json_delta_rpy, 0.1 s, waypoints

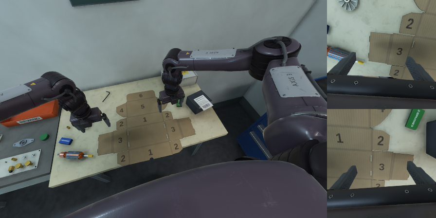R 515 -195 926, 0 0 -100, 5 -100 0, 110. L 516 195 925, 0 0 -100, -6 -100 1, 110. Base. Head -19 55. Camera 127 -22 1507, 54 -18 -82, -32 -95 0

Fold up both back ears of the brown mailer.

{"right": {"position": {"x": -0.6, "y": 0.3, "z": 0.6}, "rotation": {"roll": 0.3, "pitch": 0.1, "yaw": -0.7}}, "left": {"position": {"x": -0.6, "y": 0.5, "z": 0.4}, "rotation": {"roll": -0.2, "pitch": -0.6, "yaw": 0.5}}, "base": {"forward": 28.1, "left": 3.4, "turn_left": -3.2}}
